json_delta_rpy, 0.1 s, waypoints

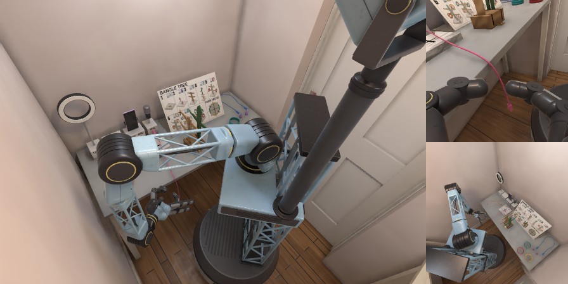R 429 44 820, -17 -95 -26, -94 24 -24, 22, tips 0 -24 158, 30 124 157, 0 21 160, -30 125 157. Camera 182 620 1902, 6 -66 -74, -98 -16 7

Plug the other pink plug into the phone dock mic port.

{"arm": {"position": {"x": -16.6, "y": 10.8, "z": -63.9}, "rotation": {"roll": -5.4, "pitch": 10.4, "yaw": 11.0}, "thumb": {"thumb_x": 0.0, "thumb_y": 0.1, "thumb_z": 0.1}, "index": {"index_x": 0.0, "index_y": -0.5, "index_z": 0.4}, "middle": {"middle_x": 0.0, "middle_y": -0.5, "middle_z": -0.2}, "ring": {"ring_x": 0.0, "ring_y": -0.5, "ring_z": 0.5}}}
